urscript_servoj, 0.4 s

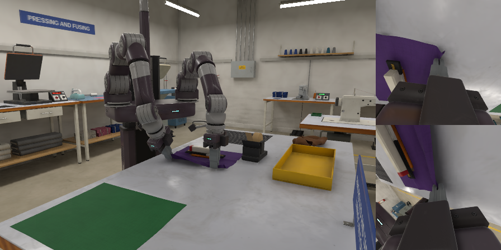R joints 1 40 32 86 40 49 -64, 398 -90 882, -28 49 -82, 40 -72 -57, 2. L joints -19 65 6 60 0 49 47, 563 16 874, -1 0 -100, 48 -88 -1, 2. Torso joints 741. Base. Camera 1305 -525 1195, -85 49 -19, 50 87 0
servoj([0.0254, 0.6895, 0.5559, 1.5033, 0.6954, 0.8623, -1.1146]) # right
rq_move(250) # right
servoj([-0.3290, 1.1295, 0.1071, 1.0534, 0.0044, 0.8605, 0.8290]) # left
rq_move(250) # left
set_torso([0.741])
set_base([0.000, 0.000, 0.0000])

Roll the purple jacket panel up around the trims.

servoj([-0.1768, 0.4317, 0.5465, 1.7307, 0.5414, 0.6140, -0.8019]) # right
rq_move(255) # right
servoj([-0.2464, 0.8421, 0.2017, 1.3293, 0.1705, 0.6765, 0.6276]) # left
rq_move(244) # left
set_base([0.000, 0.000, -0.0001])
